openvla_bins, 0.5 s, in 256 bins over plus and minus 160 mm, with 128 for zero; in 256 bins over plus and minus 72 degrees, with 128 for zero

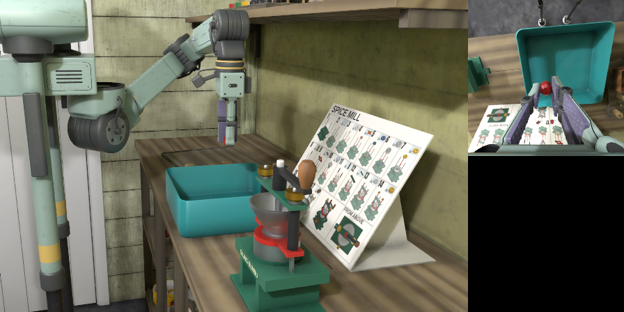R -12 -47 1095, -2 97 26, -19 -26 95, 20. Base. Camera 448, 1 -97 -25

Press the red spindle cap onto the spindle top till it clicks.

149 129 36 128 133 129 22 128 128 128
